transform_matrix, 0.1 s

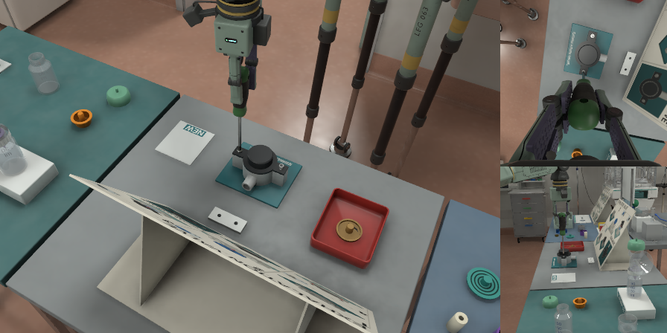R 685 114 216, -1 1 -100, 84 54 0, 31. Camera 1087 561 734, -44 -46 -77, -74 68 2
matrix: -0.539 0.842 -0.007 0.685 0.842 0.539 0.014 0.114 0.016 0.002 -1.000 0.216; gripper: 0.031

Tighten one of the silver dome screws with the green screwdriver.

matrix: -0.513 0.858 -0.015 0.685 0.858 0.513 0.014 0.113 0.020 -0.005 -1.000 0.213; gripper: 0.021
